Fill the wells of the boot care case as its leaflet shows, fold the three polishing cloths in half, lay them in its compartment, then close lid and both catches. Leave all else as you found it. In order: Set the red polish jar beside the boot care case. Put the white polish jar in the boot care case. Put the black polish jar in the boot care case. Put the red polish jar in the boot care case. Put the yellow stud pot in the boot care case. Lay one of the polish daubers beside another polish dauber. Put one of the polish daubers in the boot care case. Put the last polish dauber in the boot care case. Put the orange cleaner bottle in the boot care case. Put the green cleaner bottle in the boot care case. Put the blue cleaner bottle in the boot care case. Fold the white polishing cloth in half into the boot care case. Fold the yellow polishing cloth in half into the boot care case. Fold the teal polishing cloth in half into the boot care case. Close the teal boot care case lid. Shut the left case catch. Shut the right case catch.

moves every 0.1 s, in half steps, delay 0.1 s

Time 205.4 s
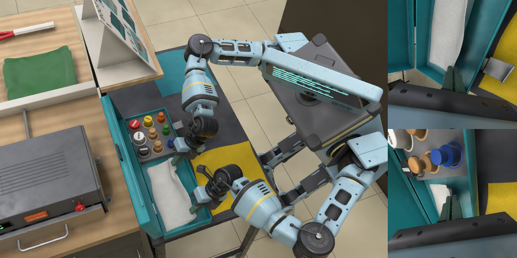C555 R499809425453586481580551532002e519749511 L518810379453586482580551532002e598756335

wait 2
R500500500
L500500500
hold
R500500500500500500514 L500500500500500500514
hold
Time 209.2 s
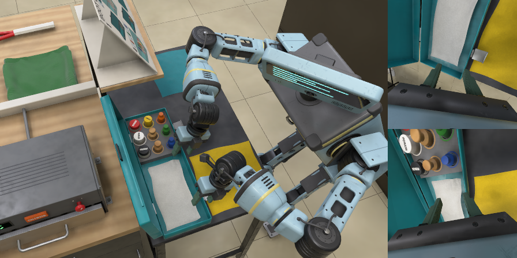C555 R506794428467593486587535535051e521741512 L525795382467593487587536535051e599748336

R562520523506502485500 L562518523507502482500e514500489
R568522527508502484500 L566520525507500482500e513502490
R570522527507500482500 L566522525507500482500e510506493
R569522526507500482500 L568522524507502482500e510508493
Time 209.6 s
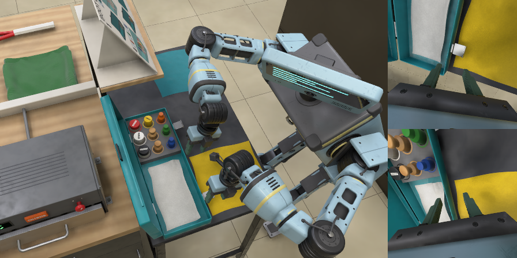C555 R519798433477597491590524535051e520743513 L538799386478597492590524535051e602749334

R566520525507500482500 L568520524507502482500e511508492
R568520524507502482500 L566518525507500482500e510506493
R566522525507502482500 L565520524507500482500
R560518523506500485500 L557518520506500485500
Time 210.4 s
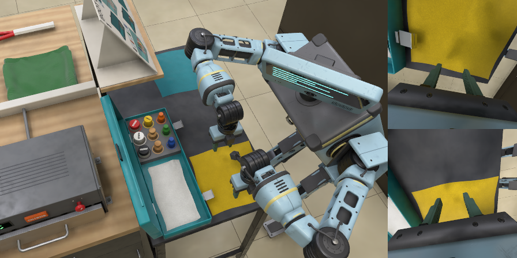C555 R544806442499600499593501536051e520746514 L562806395499600500593501536051e605753331

hold
R500500500
hold
L500502500
R500502500 L500504500
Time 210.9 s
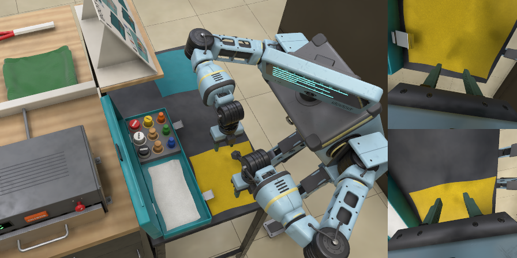C555 R545806442500600499593500536051e520746514 L563806396500600500594500535051e605753331

R500506500 L500506500
R500516500 L499516498
R500528500500502500500 L499528498500502500500
R498534501 L499534498
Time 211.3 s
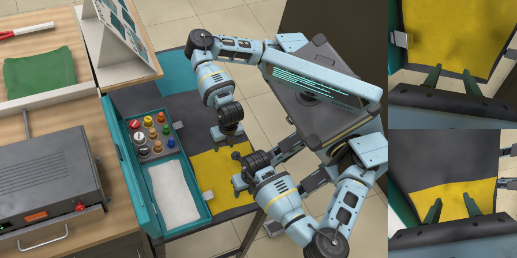C555 R545808442500600499593500536051e519748514 L563809396500600500594500535051e605755330

R498534501500502500500 L499534498
R500528500 L500530500
R502522499 L500524500e498504501
R500516500 L500516500500502500500
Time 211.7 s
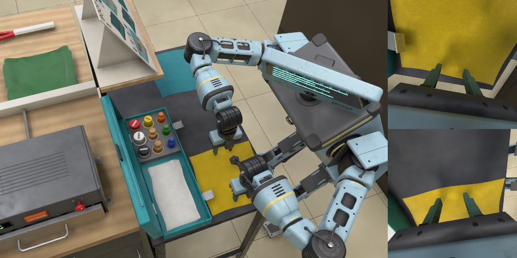C555 R545815442500600499594500534051e519751514 L563815395500600500594500534051e605758330

R500510500 L500512500
R500506500 L500508500500500500500
hold
R500504500500500500497 L500506500500500500497
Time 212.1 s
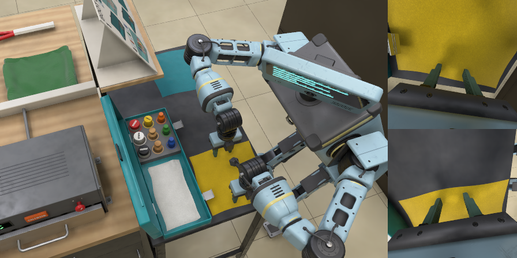C555 R545817442500600499594500534051e519752514 L563817395500600500594500533051e605758330

hold
hold
hold
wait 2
R499504498500500500495 L498506501500500500495
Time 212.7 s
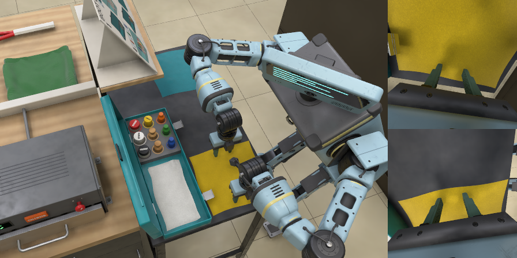C555 R545817442500600499594500534048e519752514 L563817395500600500594500533049e605758330

hold
hold
hold
R498502501500500500494 L499504498501500502494
hold
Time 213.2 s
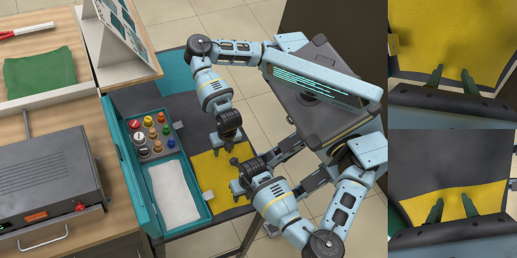C555 R545817442500600500594500534044e519752513 L563817396500600500594500533044e604758331

hold
hold
R499504498500500500494 L499506498500500500494
hold
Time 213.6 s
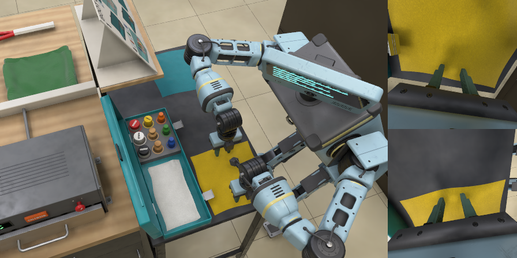C555 R545817442500600500594500534038e519752514 L563817396500600501594500533039e605758330

hold
hold
R500502500500500500495 L499504498500500500494
hold
hold
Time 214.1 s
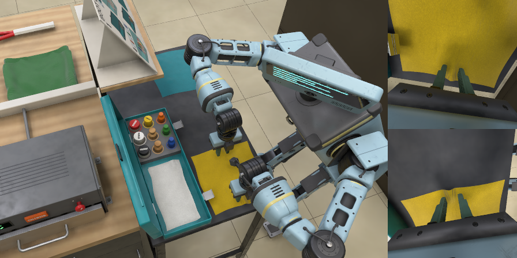C555 R545817442500600500594500534027e519752513 L563817395500600500594500533027e605758330

hold
R497504500500500500494 L500504500500500500494
hold
hold
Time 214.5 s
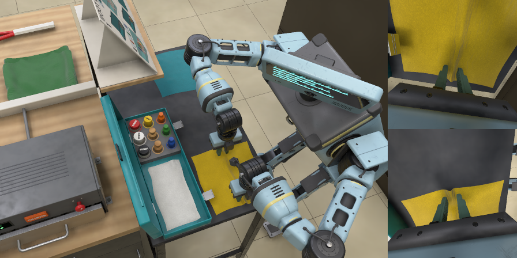C555 R545817442500600500594500534022e519752513 L563817395500600500594500533022e605758330

hold
R500502500500500500494 L500506500500500500494
hold
R500504500
hold
R500504500500500500494 L500506500500500500494
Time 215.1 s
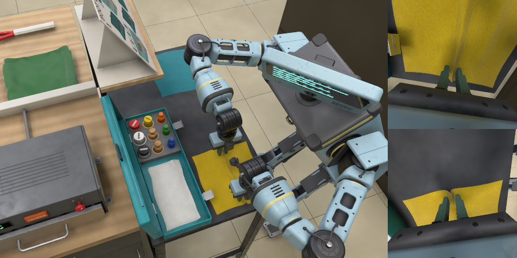C555 R545817442500600499594500534016e519752514 L563817395500600500594500533016e605758330

hold
hold
hold
R498504501500500500497 L500506500500500500497
L500506500500500500497
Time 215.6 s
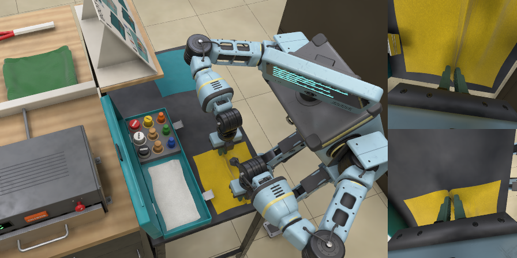C555 R545817442500600499594500534010e519752514 L563817396499600500594500533011e605758330

R498504501500500500504
hold
R498504501500500500497 L499504498500500500497
hold
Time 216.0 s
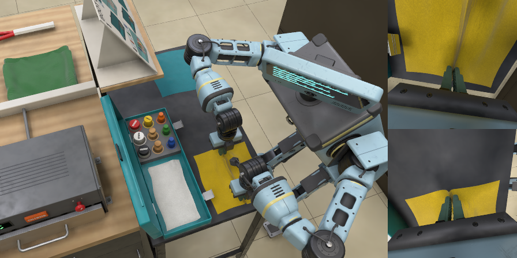C555 R545817442500600499594500534006e519752514 L563817396499600500594500533006e605758330

hold
hold
hold
L499504498500500500504
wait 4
R498500501 L499502498
R498496501 L499498498
R500486500 L499488498
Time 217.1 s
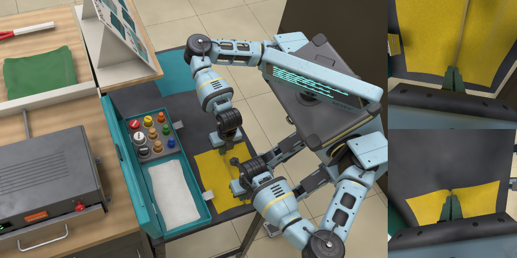C555 R545817442500600499594500534002e519752514 L563817396500600500594500533002e605758330

R500474500 L500474500
R500462500 L503462500
R500456500 L502456499
R500456500e506472501 L500454500
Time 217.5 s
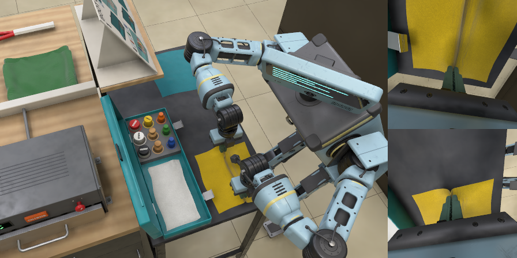C555 R545810442500600499594500534002e519750514 L563811395499600500594501533002e605756330

R498454501e507468502 L500452500
R498454501 L500454500
R500454500 L500454500
R500454500503500500500 L500454500
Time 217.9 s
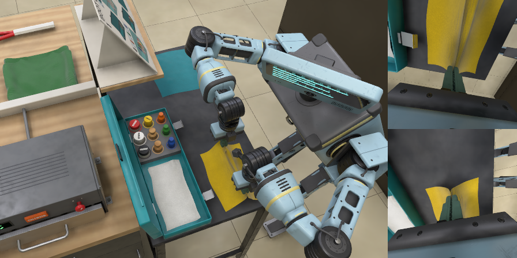C555 R545801442500600499594500534002e520744515 L563801395499600500594501533002e606751331

R500454500 L500454500e502470506
R501454502 L500454500
R498454501 L500454500
R496456501 L497456500
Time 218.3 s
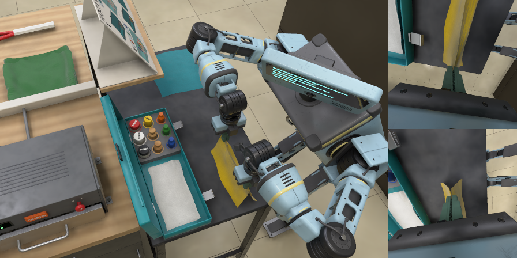C555 R545789442500600500594500535002e522738515 L563790396499600500594501533002e606744332

R490458497500500503500e507476502 L492458496498500501500
R478464491498500507500e508474501 L478462491498498507500
R462472486497500512500 L465472486496498511500
R448480481495498516500 L451478482494498515500
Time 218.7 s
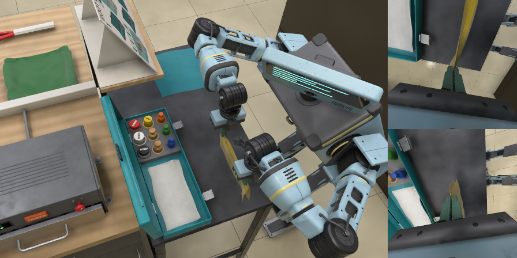C555 R542782441497600498594504535002e523734515 L560783394496600499594504534002e606741333

R439480478492498519500 L442480479492498519500
R436482478492498519500 L439482478493498520500
R436482478493498520500 L439482478493498520500
R436482475493498520500e505488496 L438482477493498520500e495490506
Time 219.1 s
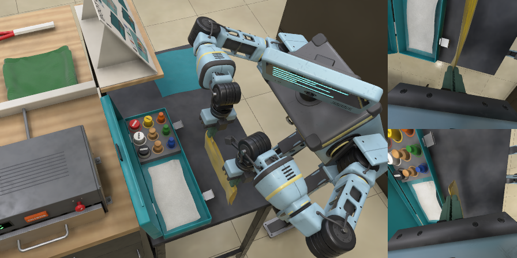C555 R529778437484598493592518535002e523733515 L547778390483598494592518535002e604740334

R436482475491498522500 L438484477493498520500e496490505
R436486475493498520500 L438486477492498519500
R438492477493498518500 L440490477493498518500
R436500475494500515500 L439498476495498516500
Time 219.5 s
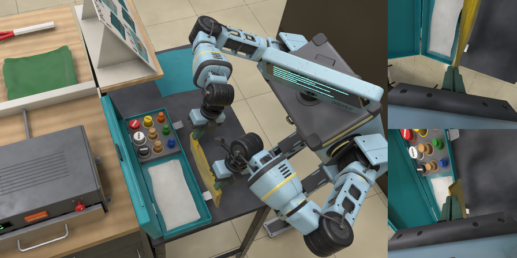C555 R515774431470595488588533535002e524731514 L534775385470595488588532535002e603738336

R438504474494500512500 L438506477494500515500
R438508474494500512500 L438508474494500512500
R438508474495500514500e498508487 L438508474494500512500e487506510
R439508476495500514500e499506486 L439508476495500514500e487504510
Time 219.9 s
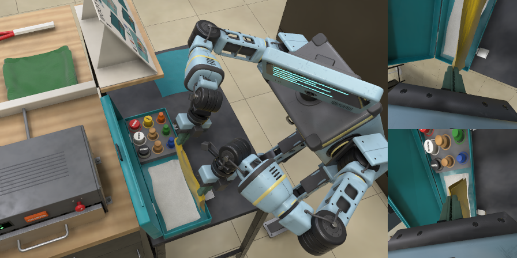C555 R502776426461591484584542534002e523734511 L521776380461591485584542534002e599740338

R439508476494500512500e498510484 L439508476495500514500
R441510474494500512500e498512484 L439510476496500511500
R442512476496500511500 L442512479496500511500
R453514480497500510500 L451514482497500510500
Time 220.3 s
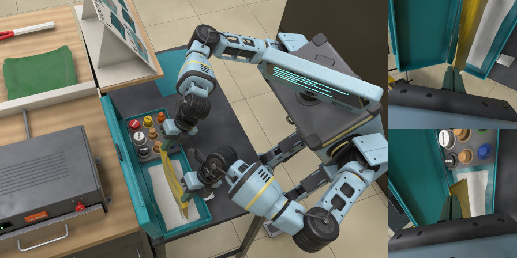C555 R489778421453586481580550532002e523736508 L507778375454587482581550532002e596742340

R462516483498500507500 L461518484498500507500
R468522487498500504500 L469522486498500504500
R470524490498500504500 L472522489498500504500
R474524489 L474524489
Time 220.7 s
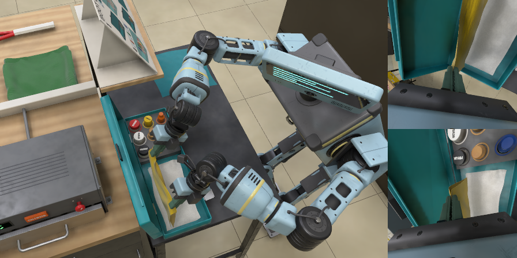C555 R480781418450584480578554531002e522739504 L499782371450584480578554531002e593745342

R476522488 L476522491498500504500
R478520491498500501500 L478520491
R482518493500500503500 L481518492
R489510496500500503500 L488512494
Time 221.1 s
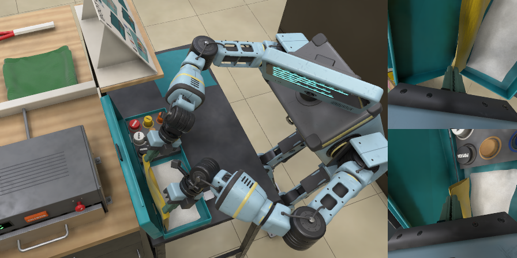C555 R475786415449583479578555531002e522743501 L494787369448583480577556531002e590748343

R495504496 L494504499
hold
L500500500
hold
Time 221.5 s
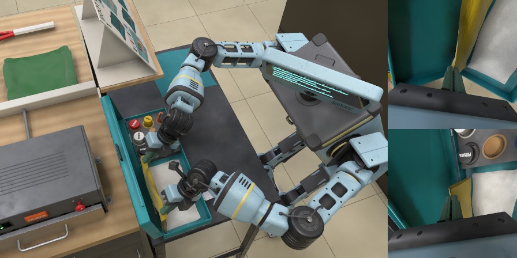C555 R474787415448583479577556531002e522744501 L493788369448583480577556531002e589749344

hold
hold
R500500500
hold
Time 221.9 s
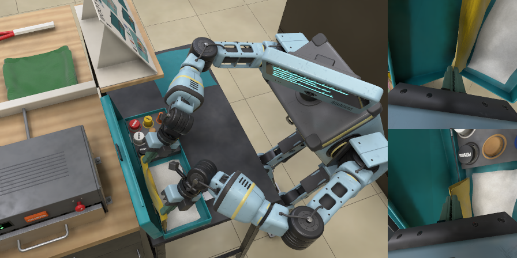C555 R474787415448583479577556531002e522744501 L493788369448583480577556531002e589749344

hold
hold
hold
L501500502
R503504500 L502502503
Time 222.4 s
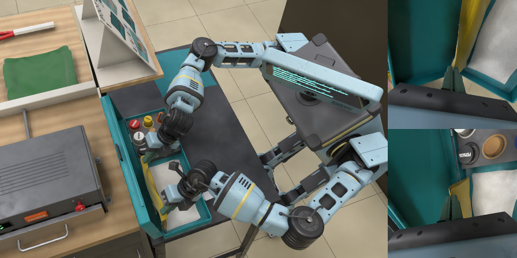C555 R474787415448583479577556531002e522744501 L493788369448583480577556531002e589749344

R510508503 L508508504
R515512506 L514514505
R519516508499500498500 L518516507
R520518510500500497500e498498514 L520518507502500499500e510500490
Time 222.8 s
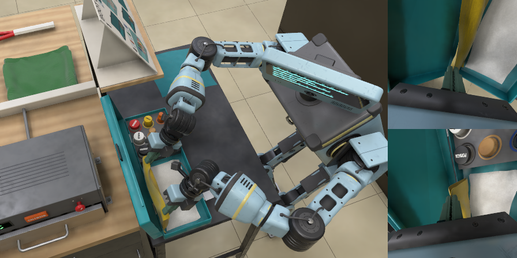C555 R477789416448583479577556531002e522744502 L495790370448583480577556531002e590750343

R520520510 L522520509
R522518509 L522518509500500497500
R523520508502500499500 L523520508
R522520509500500497500 L522518509
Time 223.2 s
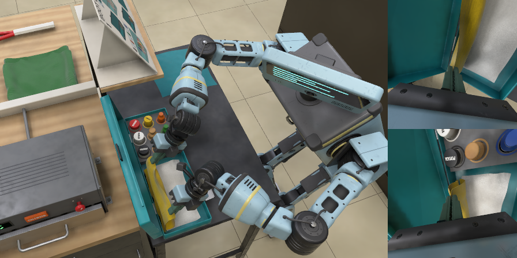C555 R482794418449584479578555531002e521745505 L500795372450584480578554531002e593751340

R522520509500500497500 L522520509502500499500
R523518510 L522520509
R522518509502500499500 L523520508500500497500
R522520509 L522520509
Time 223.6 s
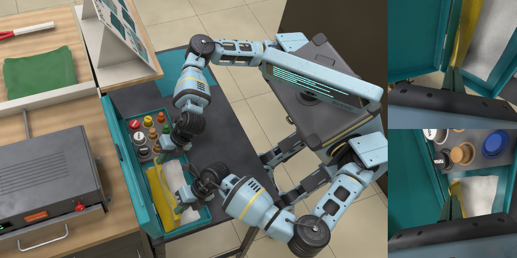C555 R487798420451585480579553531002e520746507 L505799374450585481579553531002e595753338

R522520509500500497500 L522520509
R523520510 L522520509502500499500
R523520510 L522518509
R522520509502500499500 L522518509500500497500
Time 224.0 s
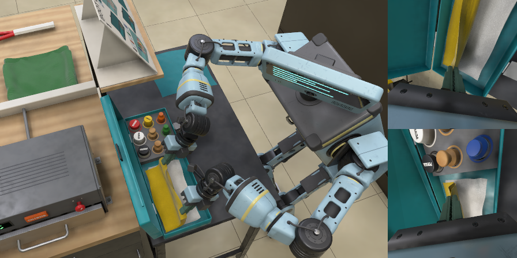C555 R491802422452585480579552531002e520748509 L509802376451585481579552532002e596754337

R522518509e499502506 L524520509
R522518509500500497500e500496507 L522520509e505500496
R523518508500500497500e499502508 L522520509502500499500
R522518509e498508504 L522518509
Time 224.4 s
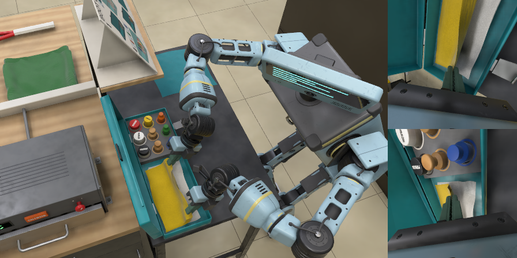C555 R495806423453586480580551532002e519748510 L514807377452586481580552532002e597755336

R519518508502500499500e498508504 L520518507500500497500
R515514506e498504501 L515514506
R511510504 L511508504
L507506502
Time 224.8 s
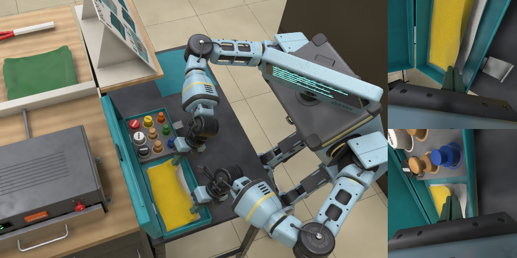C555 R499809425453586481580550532002e519750511 L518810379453586482580550532002e598756335

R503500500
hold
hold
hold
R499500498500500500514 L500498500500500500514
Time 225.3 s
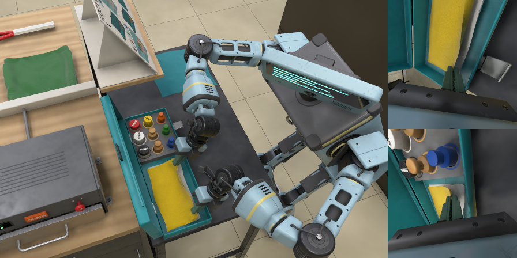C555 R500810425453586481580550532002e519750511 L519810379453586482580550532002e599757335

hold
hold
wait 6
R500498500 L500498500
R500492500500500500503 L500492500500500500503
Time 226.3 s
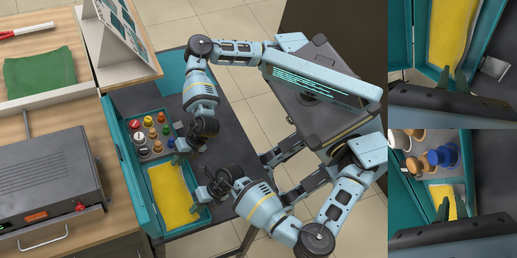C555 R500810425453586481580550532016e519750511 L519810379453586482580550532016e599756335

R501484502 L500484500
R501476502500500497505 L500476500502500499505
R503470500 L503470500
R508464504502500493512 L508464504502500493512
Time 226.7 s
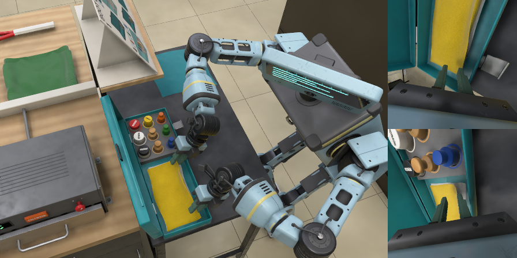C555 R500806425454587481581550532024e519749511 L519807379453587482581550532024e599755335

R516458508506500488500 L518458507505500486500
R520454510508500484512 L520454510507500482512
R522456509507500482500e507470500 L523456510507500482500
R518466507506500485500e506476498 L519466508506500485500
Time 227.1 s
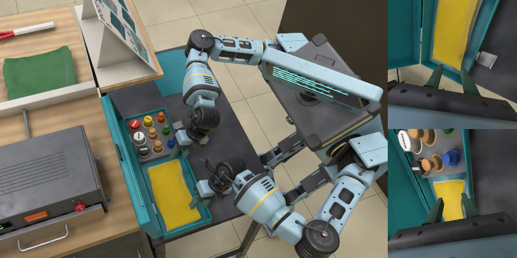C555 R503798426461591484584542534048e520744512 L522799380461591485584542533048e599751335

R511480504503500490500 L511480504504500489500
R504492502502500496500 L503492500
hold
R500500500500500500503 L500500500500500500503
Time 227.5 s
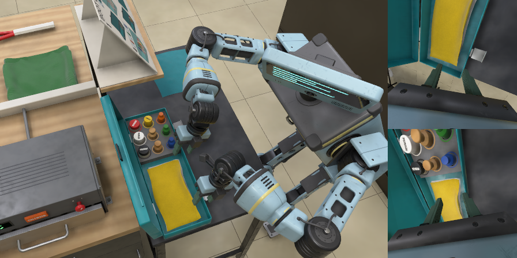C555 R505793428468594486587535535048e521741512 L524793381468594488587534535048e598748336

hold
R500500500
hold
R500500500500500500503
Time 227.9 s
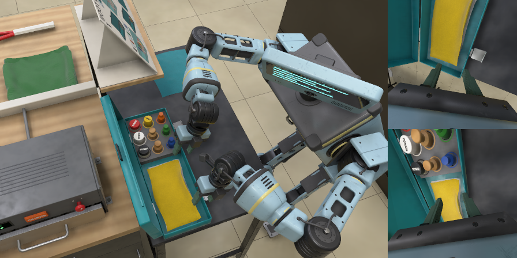C555 R505793428468594486587535535048e521741512 L524793381468594488587534535051e598748336

hold
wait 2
R504500502502500499500 L504500502
R509500508502500496500 L509500508500500497500
R524502522502500493500 L524500522502500493500
